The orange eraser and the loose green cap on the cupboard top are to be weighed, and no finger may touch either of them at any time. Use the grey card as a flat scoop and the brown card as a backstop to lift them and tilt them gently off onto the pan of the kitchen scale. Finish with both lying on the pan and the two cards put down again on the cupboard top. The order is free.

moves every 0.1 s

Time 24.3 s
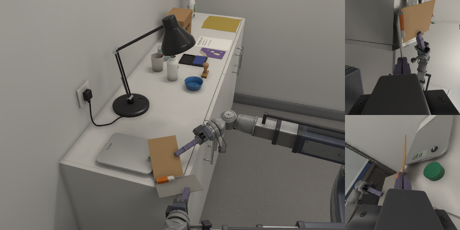C538 R505705455418523447487582556001e579690479 L515710420520531593492406533001e528690362

R501498503498500499500 L499497505501500500500
R501497506497500499500 L500493499503500501500
R502495510496500499500 L502488494506500502500
R503494512495500499500 L502484493507500502500
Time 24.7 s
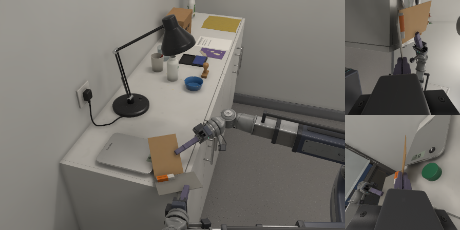C538 R505704458419522446488584553001e579690482 L515708421520527594493405529001e528690361

R503495511495500499500 L502486494507500501500
R502496508496500499500 L502489495505500501500
hold
hold
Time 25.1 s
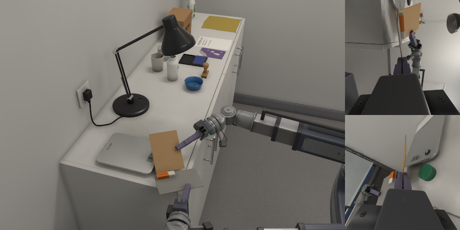C538 R506703461419520445489587548001e580690485 L516704419520521596495403522001e529690359

R500499500
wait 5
R501499499
hold
hold
hold
R501495509498501501500 L495498507
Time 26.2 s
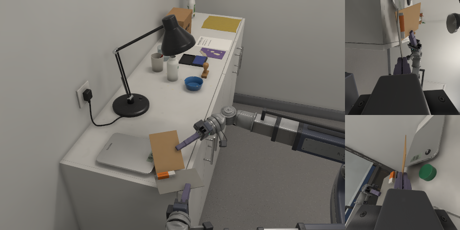C538 R506703461419520445489587548001e580690485 L516704419520521596495403522001e528690359

R502491520497502502500 L488498514500499500500
R506490534496504503500 L480499525500498500500
R510491546496505502500 L473499533
R514495553496506500500 L470498537500498500500
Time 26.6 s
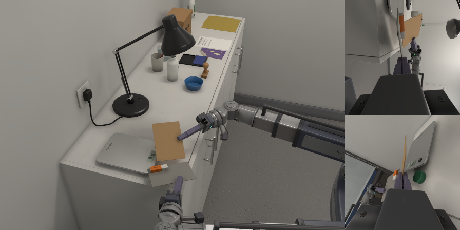C538 R509700474416515448489589545001e583690494 L508703428518521596494403522001e522690367

R515499556497507498500 L469498538501498501500
R517501556498507498500 L469498539501497501500
R516501554498507498500 L469498538500497500500
R513501544498506498500 L471498537500497498500
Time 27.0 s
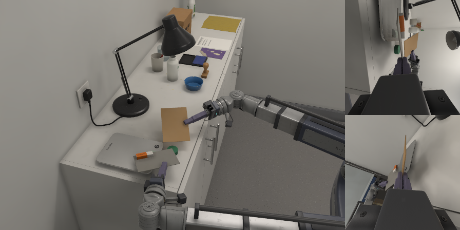C538 R515700497412516456495591542001e590690509 L495703444515520597494402521001e510690380

R509501531499504498500 L473497535501497497500
R505500516 L477495531501497494500
R502499505500501500500 L481493527501496490500
R501498500 L486492521502495486500
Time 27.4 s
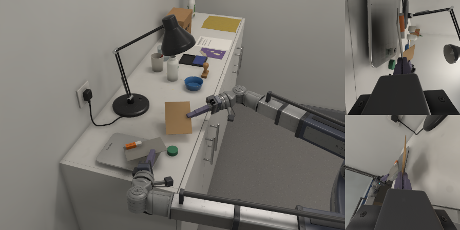C538 R517701506410517459498591541001e592690515 L485702458512518598484403520001e501690392

L491490516502495484500
L493490511502496484500
L495490508502496486500
L496491505503497489500
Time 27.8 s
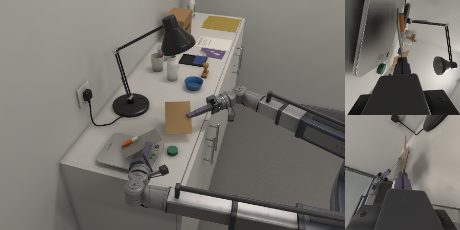C538 R518701506410516459498591541001e593690514 L481699464510513599462409516001e499690396

L497491502503497491500
L496492501503497492500
L497492500502497492500
L497492500503498492500
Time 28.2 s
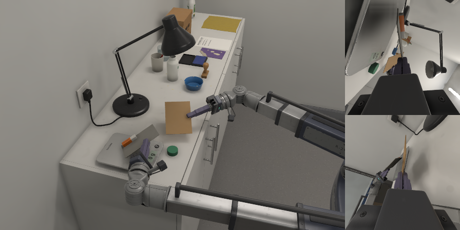C538 R518701506410516459498591541001e592690514 L479696464507508599450414511001e500690396

L497492500503498492500
L496493501502498493500
L497493501502498493500
L498494500502498494500
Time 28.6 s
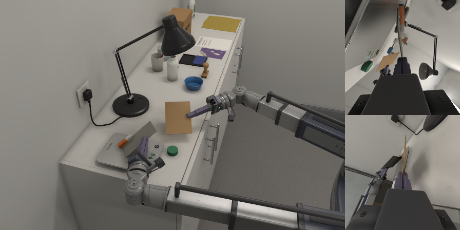C538 R518701506410516459498591541001e592690514 L478693465505505600440420507001e499690396

L498495500502498496500
hold
hold
hold
L501499499
